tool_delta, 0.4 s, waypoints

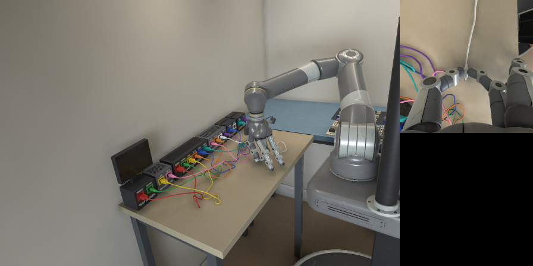R 177 622 1115, 0 100 0, 50 0 -86, 5, tips 0 -16 175, 30 106 172, 0 12 177, -30 108 169. Base. Camera 653, -5 40 92, 99 13 0

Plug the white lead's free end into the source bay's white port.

R529466465500500529495t500524488i500503498m500465479r500487506 B500500500
